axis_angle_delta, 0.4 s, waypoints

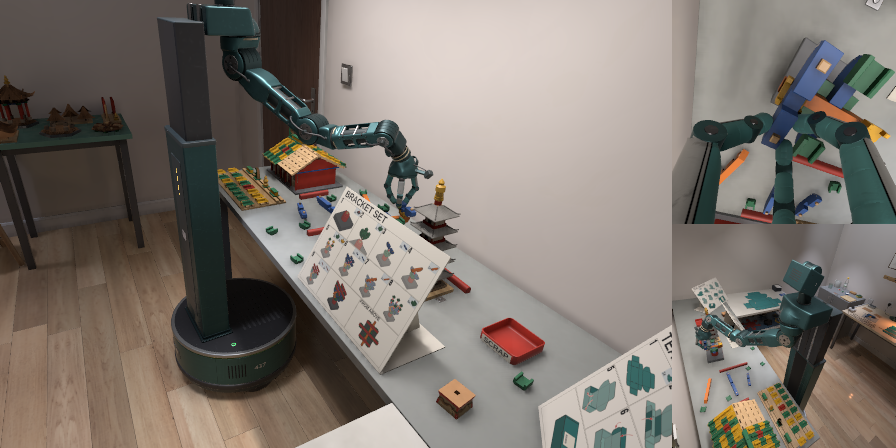R 403 -514 153, 1 0 -100, -98 21 -1, 23, tips 0 -21 152, 16 9 151, -16 10 151. Base. Camera -503 -1500 729, 50 74 -45, 84 -53 5

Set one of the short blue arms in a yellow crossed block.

position: 0.0 0.0 0.0; rotation: -0.11 -0.99 0.10 0.1; gripper: 2.1; index: 0.0 -0.1 0.0; middle: 0.0 -0.1 0.0
base: 0.0 0.0 0.0
